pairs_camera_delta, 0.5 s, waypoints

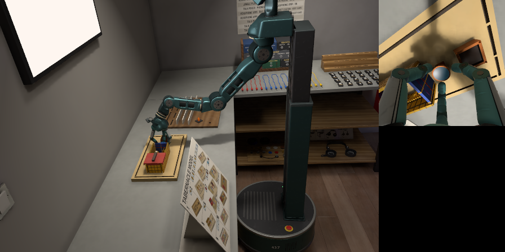R -150 91 1800, 11 87 48, 91 -28 31, 46, tips 0 -31 152, 27 16 153, -27 16 152. Base. Camera 992, -11 -87 -48

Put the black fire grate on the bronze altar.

position x=-3 y=-20 z=-12 grip=-1 thumb thumb_x=+0 thumb_y=+0 thumb_z=+0 index index_x=+1 index_y=+0 index_z=+0 middle middle_x=-1 middle_y=+0 middle_z=+0 | base forward=+0 left=+0 turn_left=+0.0
